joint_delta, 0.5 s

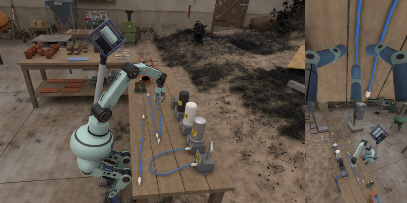R joints -33 23 83 -5 61 -120, 456 304 88, 0 6 -100, -90 43 3, 37, tips 0 -26 147, 23 13 147, -23 13 147. Torso joints 93. Base. Camera 155 -1310 1015, 13 86 -50, 99 -12 4

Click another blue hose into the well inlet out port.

R412649278502594426501t500500500i500501500m499500500 B500500500
